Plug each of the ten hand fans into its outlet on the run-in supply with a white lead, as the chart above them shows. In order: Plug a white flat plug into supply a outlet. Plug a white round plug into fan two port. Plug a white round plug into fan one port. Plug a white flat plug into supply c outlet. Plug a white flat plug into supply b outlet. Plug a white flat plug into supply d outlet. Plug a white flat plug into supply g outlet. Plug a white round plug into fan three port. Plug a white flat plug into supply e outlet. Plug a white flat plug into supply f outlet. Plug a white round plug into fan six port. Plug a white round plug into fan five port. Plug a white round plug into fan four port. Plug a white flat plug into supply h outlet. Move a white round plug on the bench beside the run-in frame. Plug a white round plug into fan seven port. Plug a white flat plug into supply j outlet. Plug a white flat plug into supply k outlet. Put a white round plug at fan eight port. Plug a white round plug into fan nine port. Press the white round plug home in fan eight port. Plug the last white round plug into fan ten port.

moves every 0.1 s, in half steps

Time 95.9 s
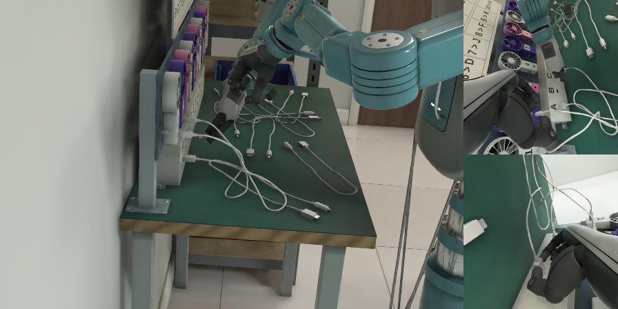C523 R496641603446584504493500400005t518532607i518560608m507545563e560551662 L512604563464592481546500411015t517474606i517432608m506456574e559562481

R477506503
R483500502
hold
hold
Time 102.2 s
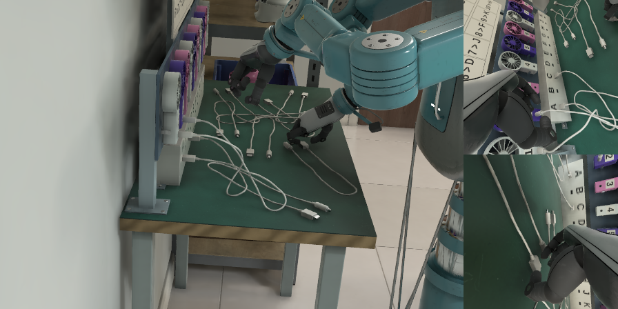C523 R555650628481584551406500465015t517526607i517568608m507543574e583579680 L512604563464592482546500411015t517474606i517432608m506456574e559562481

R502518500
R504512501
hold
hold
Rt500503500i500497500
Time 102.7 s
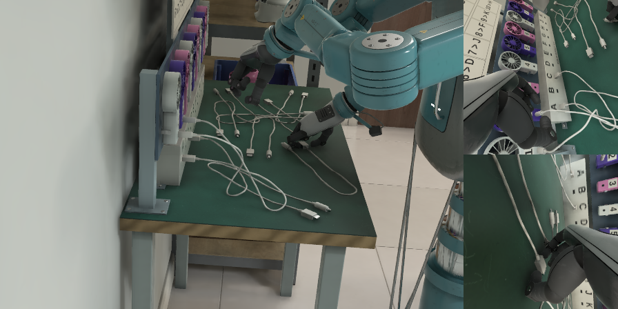C523 R555652628481584551406500465015t517526606i517568608m507543574e583580679 L512604563464592482546500411015t517474606i517432608m506456574e559562481

Rt501505500i501495500
hold
Ri501495500
Ri500495500
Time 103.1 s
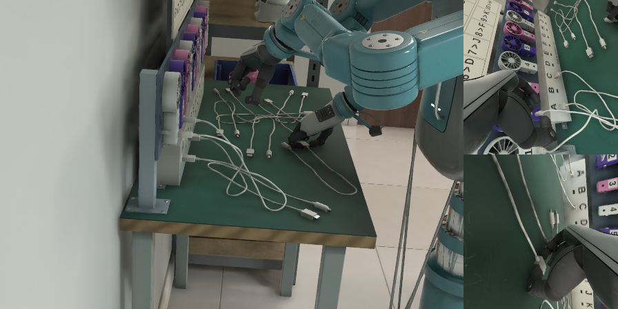C523 R555652628481584551406500465008t517530606i518564607m507543574e583580679 L512604563464592482546500411015t517474606i517432608m506456574e559562481

Rt500501500
Rt500502500i500496500
Rt500503500i500496500
Rt500499500i500500501
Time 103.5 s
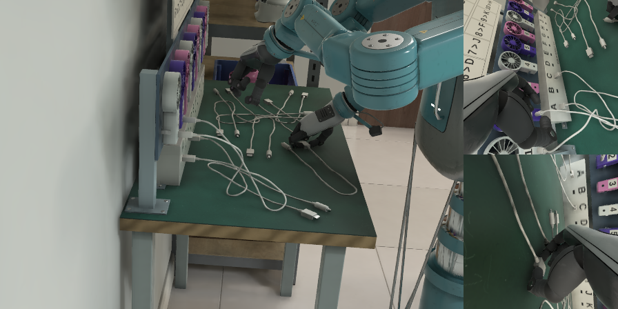C523 R555652628481584551406500465005t517532606i518561608m507543574e583580679 L512604563464592482546500411015t517474606i517432608m506456574e559562481

Rt501507497i501493497m500500499
Rt502515492i503485492m500500497
Rt503522488i504480487
Rm500500497
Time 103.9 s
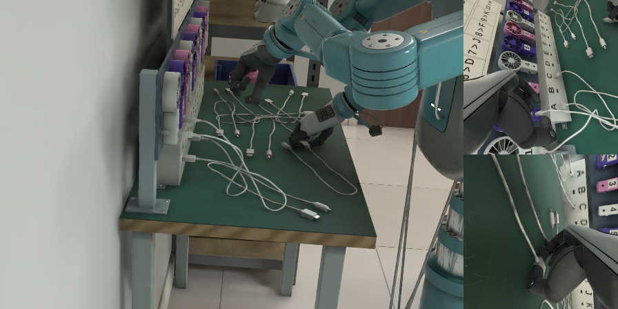C523 R555652628481584551406500465004t518533606i519561607m507543571e583580679 L512604563464592482546500411015t517474606i517432608m506456574e559562481

R502494502t503522487i505479486m500500497
R500482500m500500497
R492464498500496500500t502520488i504480487m500500497
R484454499500490500500t501516491i503483490m500500497
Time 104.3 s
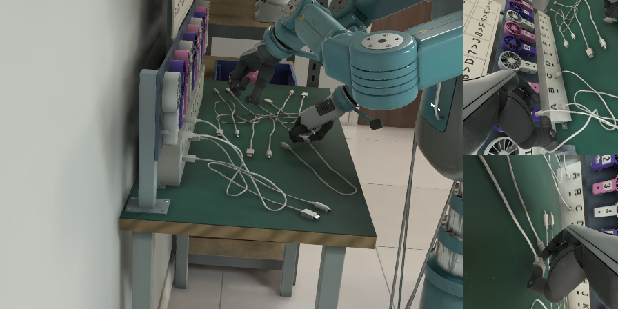C523 R554647628480584550407500463004t519533607i518561608m507543568e583578680 L512604563464592482546500411015t517474606i517432608m506456574e559562481

R464448494500480500500t500512493i503487493m500500497e487454520
R447446488502470500500t500509495i502489494m500500497e483442521
R437448480502464500500m500500497e484440517
R434454473500464500500t501512494i500487493m500501498
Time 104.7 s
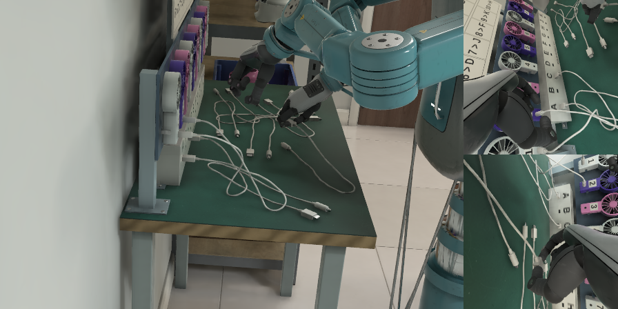C523 R542635624469584545418500443004t518533606i519560608m507543564e580567684 L512604563464592482546500411015t517474606i517432608m506456574e559562481

R431464468500464500500t501514492i501485491
R430472464498464500500t501517491i502484490m500501499
R431478458498464500500t502519489i502482487m500501499
R432484456500464500500t502521488i499480486e471466481
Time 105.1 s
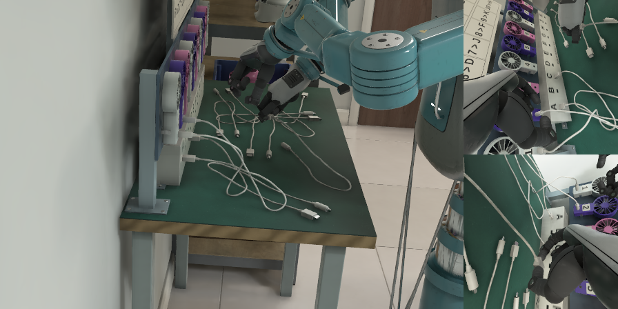C523 R527630616458584536436501423004t517533606i520560608m507545563e576559684 L512604563464592481546500411015t517474606i517432608m506456574e559562481

R431492452500464500500t503521487i502479485e465470472
R431500450500464500500e466476468
R436506447498464500500e466484460
R438512447498464500500
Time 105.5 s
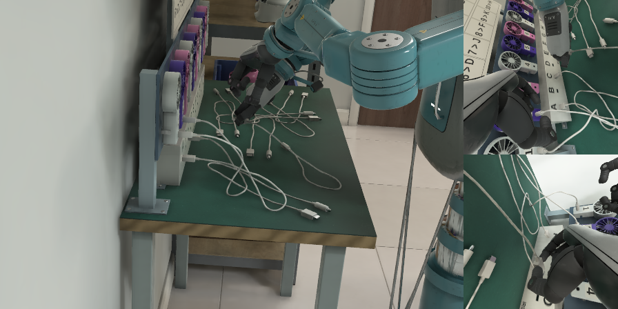C523 R513630604451584524458501409005t518533607i518560608m507545562e569554676 L512604563464592481546500411015t517474606i517432608m506456574e559562481

R440518448498464500500
R440524446500464500500
R444534447500464500500
R447542452498464500500
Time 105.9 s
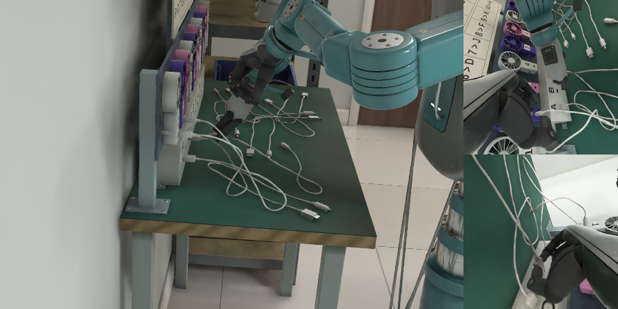C523 R500637593447584510483501401005t519533607i518560608m507545562e561552662 L512604563464592481546500411015t517474606i517432608m506456574e559562481

R454536465498472500500
R461526481500482500500
R471516494500490500500t502521487i505481486
R478506497t501517490i504484489m500500499
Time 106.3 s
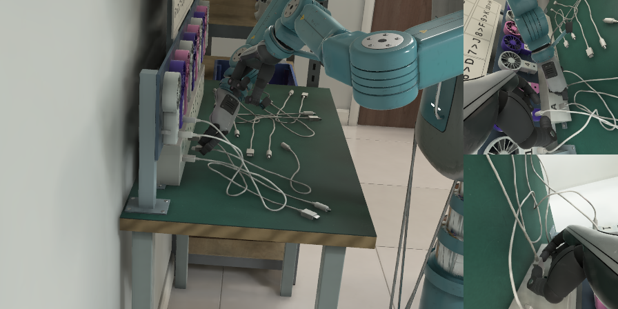C523 R492642589446584503496501400005t519533607i518560608m507545562e556552649 L512604563464592481546500411015t517474606i517432608m506456574e559562481

R488500499t501513493i503487492m500501498
Rt500510495i502490494m500501499
hold
Rm500499501
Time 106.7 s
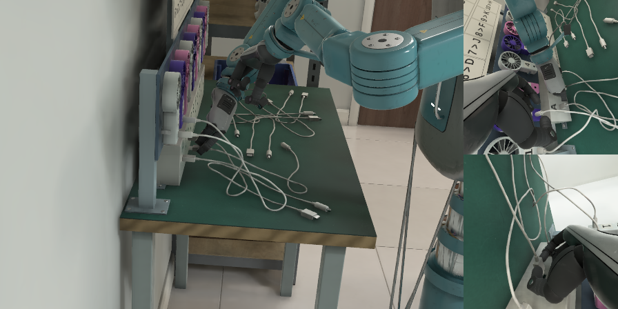C523 R491641588446584503496501400005t518533607i518560608m507546561e556552647 L512604563464592482546500411015t517474606i517432608m506456574e559562481

hold
hold
hold
hold
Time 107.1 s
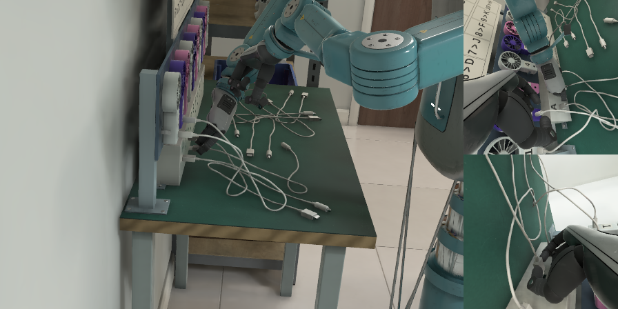C523 R491641588446584503496501400005t518532607i518560608m507545562e556552647 L512604563464592482546500411015t517474606i517432608m506456574e559562481

hold
hold
hold
hold
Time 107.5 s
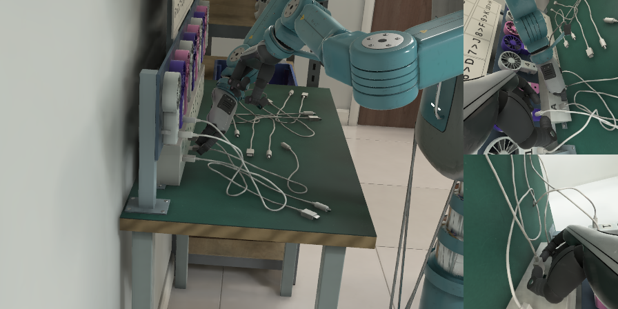C523 R491641589446584503496501400005t518532607i518560608m507545562e556552647 L512604563464592482546500411015t517474606i517432608m506456574e559562481

hold
hold
hold
hold
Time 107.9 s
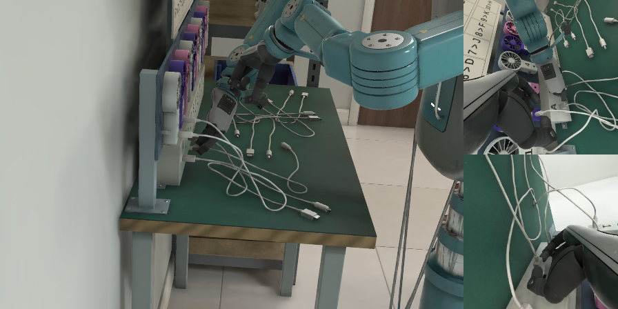C523 R491641589446584503496501400005t518532607i518560608m507545562e556552647 L512604563464592482546500411015t517474606i517432608m506456574e559562481

hold
hold
hold
R496500501499492504500
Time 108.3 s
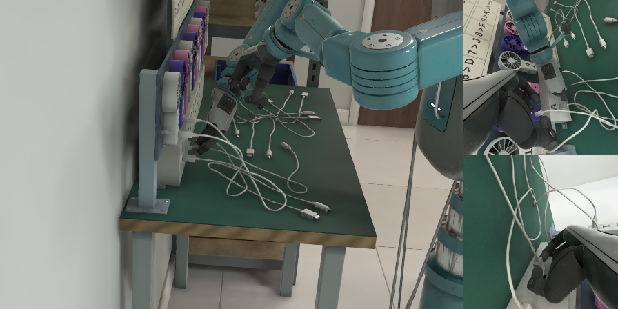C523 R491641589446584503496501400005t518532607i518560608m507545562e556552647 L512604563464592482546500411015t517474606i517432608m506456574e559562481

R493500503501484506500
R495500503
R496498501
R496500501
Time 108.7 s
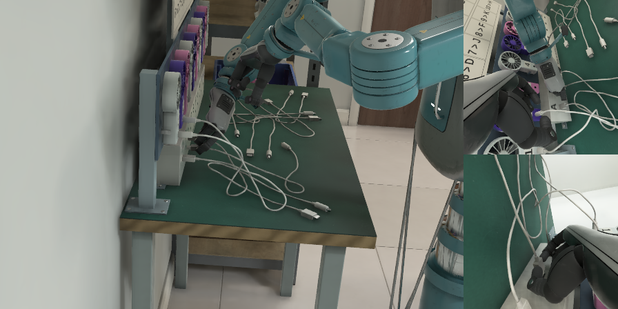C523 R490641589443582499503501400005t518532607i518560608m507545562e556553647 L512604563464592482546500411015t517474606i517432608m506456574e559562481

R494500501
R494500499
R494500499
R494500501
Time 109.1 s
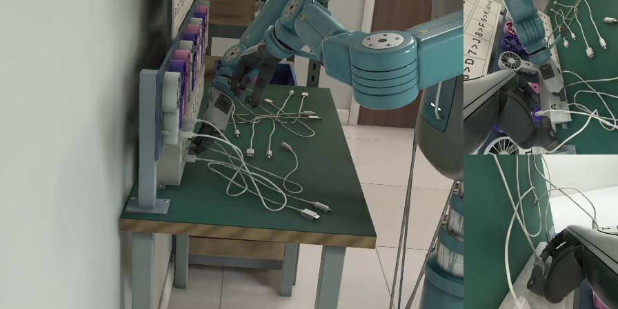C523 R489641589444583499503501400005t518532607i518560608m507545562e556553645 L512604563464592482546500411015t517474606i517432608m506456574e559562481

R491500504i503488493m500500501
R487498503t500513493i503486491
R484498500t500516492i503484490
R484498500t500518490i501483489
